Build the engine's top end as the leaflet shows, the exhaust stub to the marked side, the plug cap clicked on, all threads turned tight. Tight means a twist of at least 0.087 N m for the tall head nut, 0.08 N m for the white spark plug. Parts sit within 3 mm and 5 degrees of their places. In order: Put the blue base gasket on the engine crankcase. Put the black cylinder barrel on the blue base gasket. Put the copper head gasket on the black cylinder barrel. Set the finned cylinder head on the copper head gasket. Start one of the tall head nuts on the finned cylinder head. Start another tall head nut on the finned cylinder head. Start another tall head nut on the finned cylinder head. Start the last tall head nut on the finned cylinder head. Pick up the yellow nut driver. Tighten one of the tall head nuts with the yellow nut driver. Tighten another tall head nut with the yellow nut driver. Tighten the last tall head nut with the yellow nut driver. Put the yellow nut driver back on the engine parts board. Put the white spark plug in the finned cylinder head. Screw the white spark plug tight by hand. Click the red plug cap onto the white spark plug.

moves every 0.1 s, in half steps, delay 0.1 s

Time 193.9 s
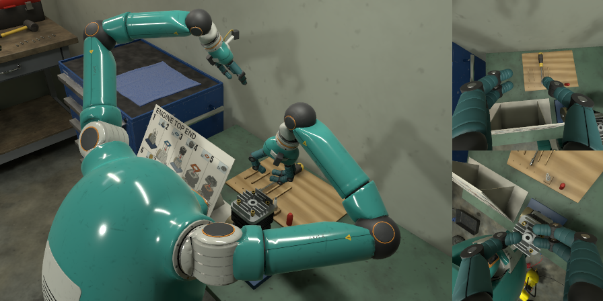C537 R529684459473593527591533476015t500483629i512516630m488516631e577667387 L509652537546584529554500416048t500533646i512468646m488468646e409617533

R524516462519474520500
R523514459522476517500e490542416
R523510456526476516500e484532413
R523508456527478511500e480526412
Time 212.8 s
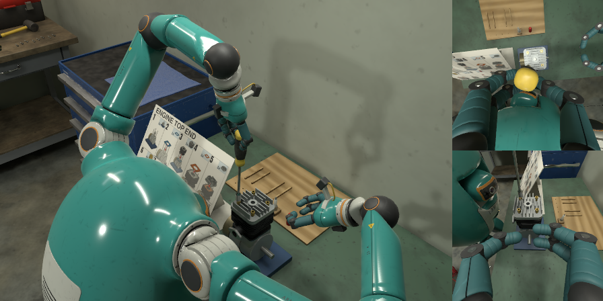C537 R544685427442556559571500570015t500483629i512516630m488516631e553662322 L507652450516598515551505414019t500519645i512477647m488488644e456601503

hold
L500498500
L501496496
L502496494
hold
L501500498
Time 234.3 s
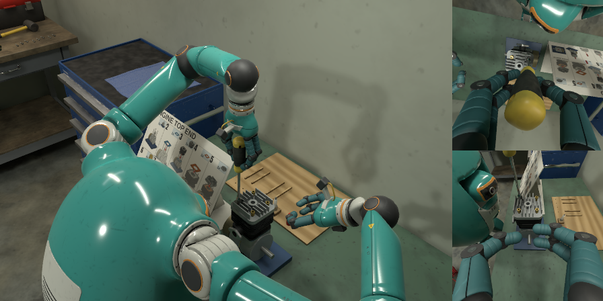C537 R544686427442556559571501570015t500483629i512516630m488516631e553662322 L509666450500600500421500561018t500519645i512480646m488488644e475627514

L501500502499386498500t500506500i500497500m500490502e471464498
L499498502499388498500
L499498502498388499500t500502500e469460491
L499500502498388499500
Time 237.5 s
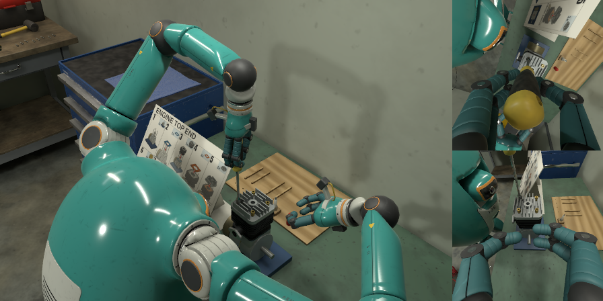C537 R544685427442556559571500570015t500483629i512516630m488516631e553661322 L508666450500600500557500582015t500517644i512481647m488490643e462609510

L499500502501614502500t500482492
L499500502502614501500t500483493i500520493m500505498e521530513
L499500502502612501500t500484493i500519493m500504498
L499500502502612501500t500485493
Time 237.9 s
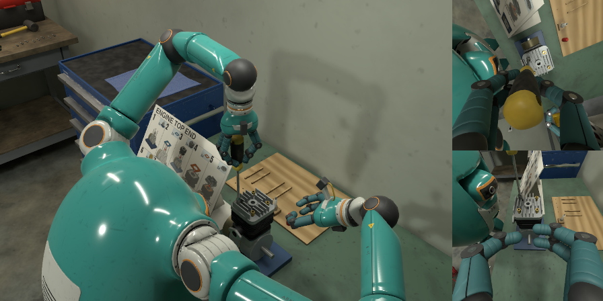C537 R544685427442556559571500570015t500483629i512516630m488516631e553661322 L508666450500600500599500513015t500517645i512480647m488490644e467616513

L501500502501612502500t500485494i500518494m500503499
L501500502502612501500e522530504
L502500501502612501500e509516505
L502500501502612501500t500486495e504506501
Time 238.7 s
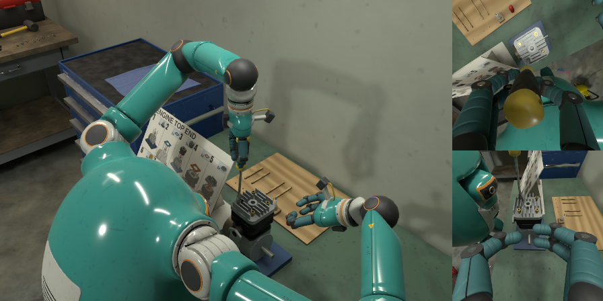C537 R544685427442556559571500570015t500483629i512516630m488516631e553662322 L508666451500600500503500400015t500517645i512480647m488490644e473624515

L501500498502614501500t500488495i500516494e500500500
L500500500502614501500e502502499
L501500498501612502500t500489495m500501499e502502499
L501500498501612502500e502502499
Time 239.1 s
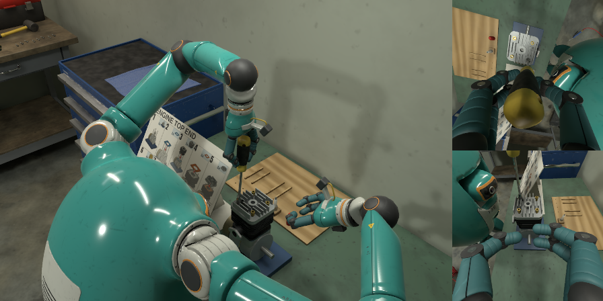C537 R544686427442556559571500570015t500483629i512516630m488516631e553661322 L508666451500600500428500430015t500517645i512480647m488489644e473624514

L501500498501614502500e500500500
L501500498500614500500t500485494i500518493m500504499e496494499
L501500498500612500500t500483494i500519493m500505499e500500500
L501500498501612502500t500483493i500520493
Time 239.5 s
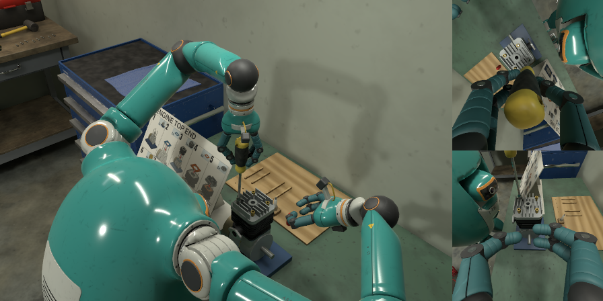C537 R544685427442556559571500570015t500483629i512516630m488516631e553662322 L509666450500600500400500506016t500518645i512481647m488489643e473624514

L499500496501612502500i500520492m500505498e525534499
L499500496501606502500t500484494i500519493m500504499
L499500498500568500500t500486494i500518493m500503499
Lm500502499
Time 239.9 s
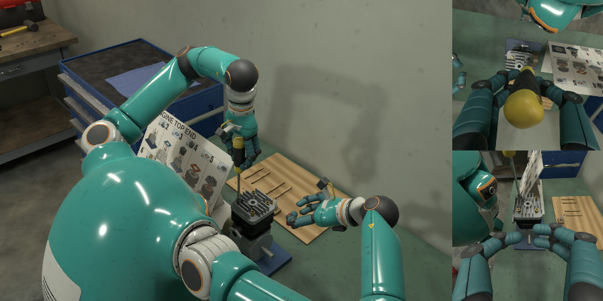C537 R544686427442556559571500570015t500483629i512516630m488516631e553662322 L508666450500600500436500577015t500517645i512481647m488490644e477630514

Lt500487495i500517494
Lm500501499
Lt500491497i500513496m500501500
Lt500497499i500504499m500501500
L501500498500492500500t500501500i500499500m500499500
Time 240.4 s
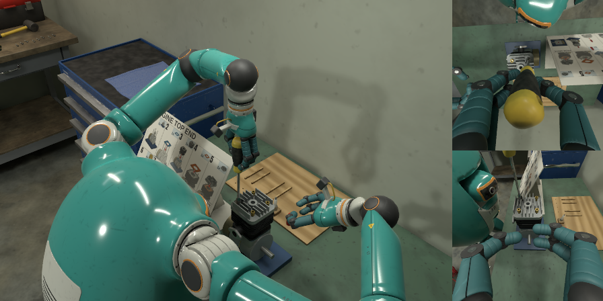C537 R544685427442556559571500570015t500483629i512516630m488516631e553662322 L509666450500600500444500583016t500518645i512480647m488489644e477631514

L501500498500452500500t500502500i500498500m500498500e488480499
L500500500500410500500t500503500i500497500m500496500
L500500500499392498500t500503500i500496500m500495501
L499500502498388499500t500504500m500491502e473464498
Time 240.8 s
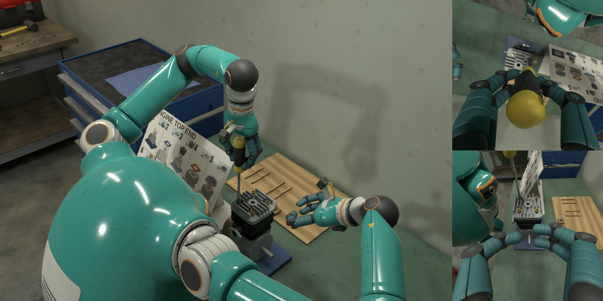C537 R544685427442556559571500570015t500483629i512516630m488516631e553661322 L509666450500600500414500552022t500522646i512478647m488487644e475627514

L501498502498388499500t500504500m500491502
L501498502499388498500t500502500e471460493
L499500502499388498500m500496501
L498500501498388499500e469462491
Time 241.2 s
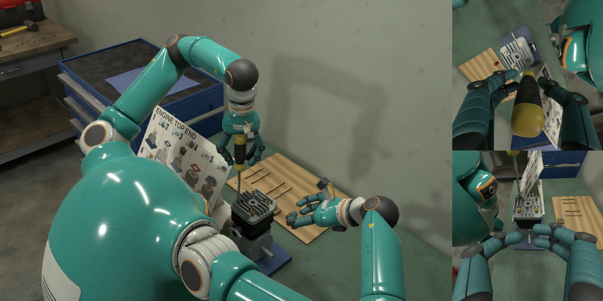C537 R544685427442556559571500570015t500483629i512516630m488516631e553661322 L509666451500600500404500472032t500525646i512475647m488478646e470619513

L499500502498388499500i500501500
L499498502498388499500m500499500
L498498501499388498500e470462483
L498498501499388498500
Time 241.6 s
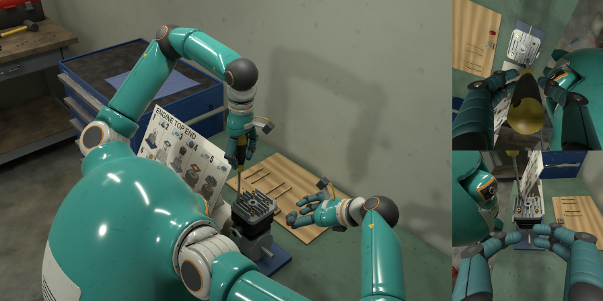C537 R544685427442556559571500570015t500483629i512516630m488516631e553662322 L509666451500600500456500410032t500525646i512476647m488477647e464612511

L498498499498388499500e469462476
L498500499498386499500e480474484
L498500499498386499500e488486490
L498500499498388499500e498498499
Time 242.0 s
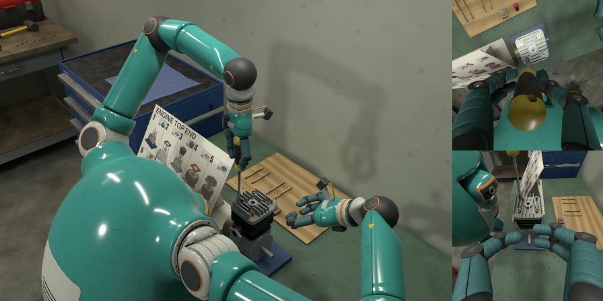C537 R544685427442556559571500570015t500483629i512516630m488516631e553662322 L508666451500600500537500407032t500525646i512476647m488476647e458605507

L498500499500388500500e504504501
L499498498500388500500e503504503
L501502498498388499500e502502501
L501500498498388499500e497496497
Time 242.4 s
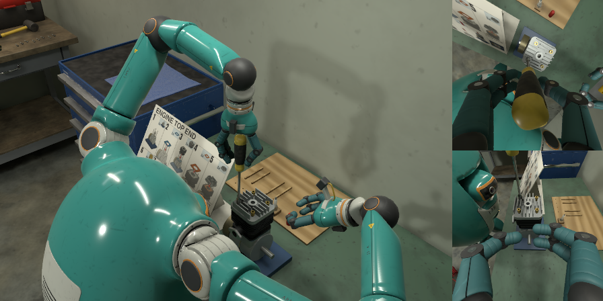C537 R544686427442556559571500570015t500483629i512516630m488516631e553662322 L508666451500600500594500465032t500525646i512476647m488476647e458605507

L499500498498388499500e497496495
L501500498498388499500e501500498
L501500498500388500500e502500499
L502498499500386500500t500495500i500505500m500504500e501498496
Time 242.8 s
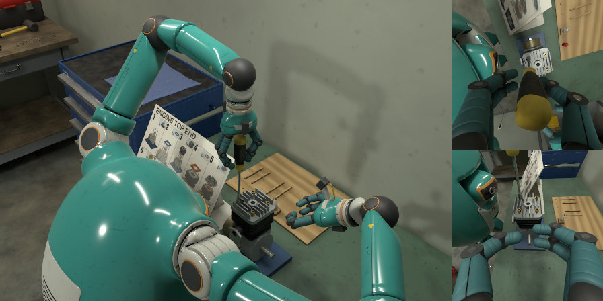C537 R544686427442556559571500570015t500483629i512516630m488516631e553662322 L508666450500600499589500545032t500525646i512476647m488476647e457604507

L502500499498386499500i500506500m500505500e502500501
L502502501498388499500t500495500i500506500m500505500e501502502
L500500500498388499500i500505500m500505500
L500500500498396499500t500495498i500505498m500503499
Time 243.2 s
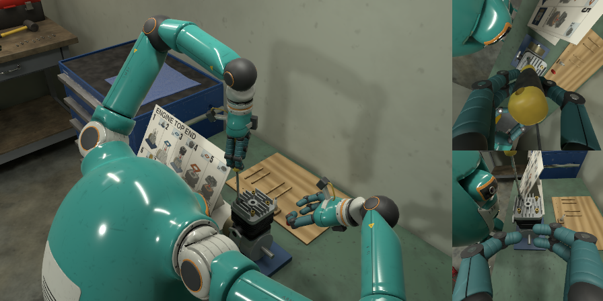C537 R544685427442556559571500570015t500483629i512516630m488516631e553661322 L508666450500600500527500596023t500521646i512481647m488481647e458604506

L501498498501434498500t500486495i500511496m500508497
L498500499500484500500t500478491i500517493m500513495
L498498499500542500500t500479490i500518492m500512495
L496498499502588501500t500480491i500520492m500509497
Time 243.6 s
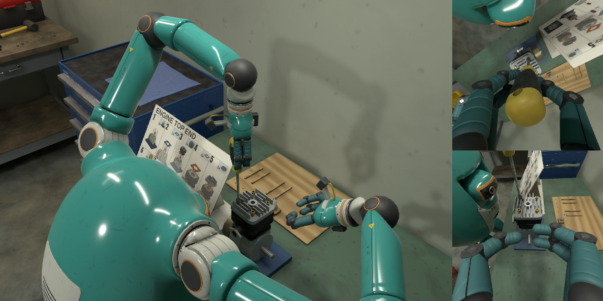C537 R544685427442556559571500570015t500483629i512516630m488516631e553661322 L508666450500600500489500599016t500518645i512481647m488489644e455601503

L496498499502610501500t500482492m500503499
L496498499502616501500t500484493i500520493m500502500
L498498499502616501500t500484494i500519493m500501500
L498498501502614501500t500485494
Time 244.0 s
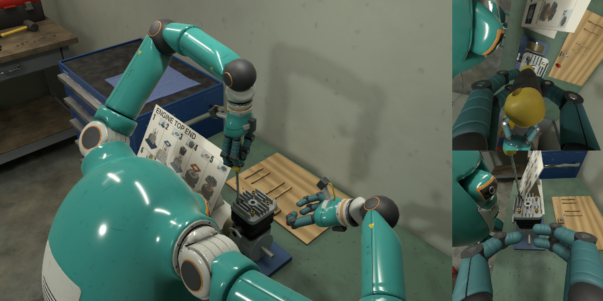C537 R544685427442556559571500570015t500483629i512516630m488516631e553662322 L508666450500600500566500575014t500517645i512480647m488492643e460608509

L499500502502612501500t500486495i500518494m500501500e521528514
L499500502502612501500t500487495i500515495m500499500
L499500502502614501500
L501500502501614502500t500489495i500514495
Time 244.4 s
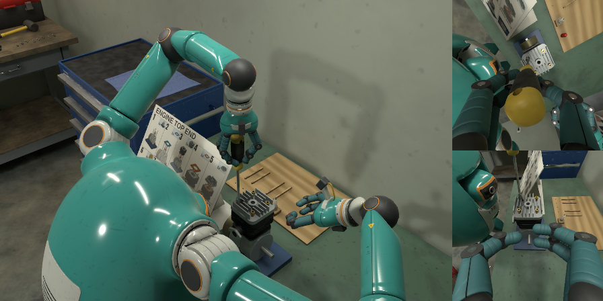C537 R544685427442556559571500570015t500483629i512516630m488516631e553661322 L508666450500600499600500502015t500517645i512480647m488491644e465615512

L501500502501612502500t500489496m500499500e526532505
L502500501502612501500i500516495
L500500500502612501500i500517494m500501500e522530504
L500500500502612501500e509516505
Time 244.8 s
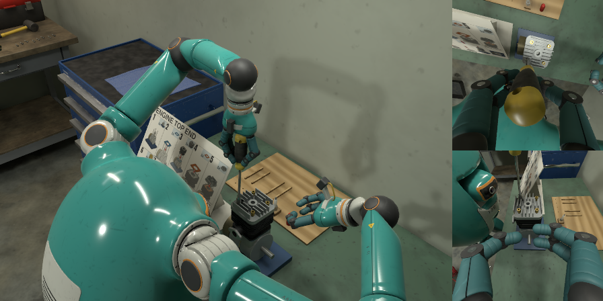C537 R544685427442556559571500570015t500483629i512516630m488516631e553661322 L508666451500600500568500427015t500517645i512480647m488490643e471622514

L502500501500612500500e504506501
L502500501500614500500e498498499
L502500501502614501500m500499501e496494499
L502500501502612501500e500500500
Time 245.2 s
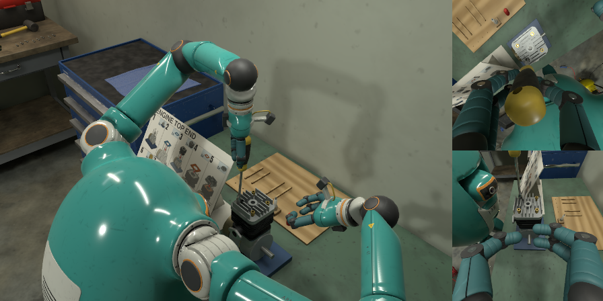C537 R544686427442556559571500570015t500483629i512516630m488516631e553662322 L508666451500600500492500400015t500517645i512480647m488491644e473624515

L502500499501612502500e501498498
L502500499501612502500t500490496i500514496e502502499
L501500496500614500500e500500500
L501500496499614502500e499496498
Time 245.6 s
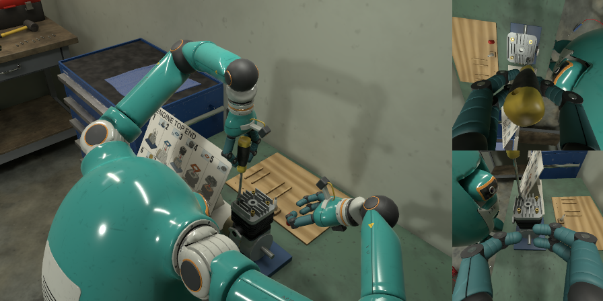C537 R544686427442556559571500570015t500483629i512516630m488516631e553661322 L509666451500600500421500439015t500517645i512480647m488490644e473624514

L501498496501614502500t500491497i500515495e501498498
L501500496502612501500e502502499
L501500496500612500500
L499500496499614502500t500492497e521528500
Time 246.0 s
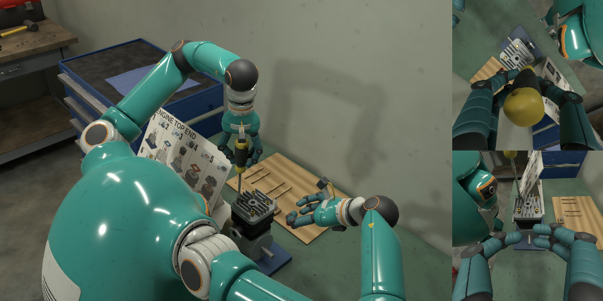C537 R544686427442556559571500570015t500483629i512516630m488516631e553661322 L509666451501600501401500517016t500518645i512480647m488490644e473624514

L499500496501614502500
L497500495501606502500
L497500495502566501500
L497500497500526500500
